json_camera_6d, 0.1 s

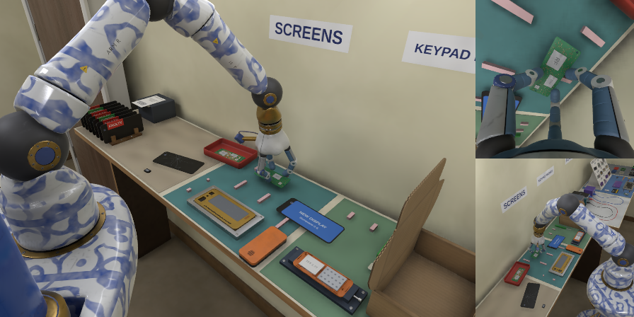R 108 38 912, 15 77 61, 70 -52 48, 40, tips 0 -29 147, 23 15 146, -23 14 146. Base. Camera 1360, -1 -86 -51
{"arm": {"position": [0.108, 0.038, 0.912], "rotation": [-0.695, -0.358, 0.623, 0.703, -0.522, 0.484], "gripper": 0.040, "thumb": [0.000, -0.029, 0.147], "index": [0.023, 0.015, 0.146], "middle": [-0.023, 0.014, 0.146]}, "base": [0.000, 0.000, 0.000]}

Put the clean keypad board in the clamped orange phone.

{"arm": {"position": [0.108, 0.035, 0.910], "rotation": [-0.695, -0.359, 0.623, 0.703, -0.521, 0.484], "gripper": 0.036, "thumb": [0.000, -0.027, 0.146], "index": [0.022, 0.013, 0.146], "middle": [-0.022, 0.013, 0.146]}, "base": [0.000, 0.000, 0.000]}
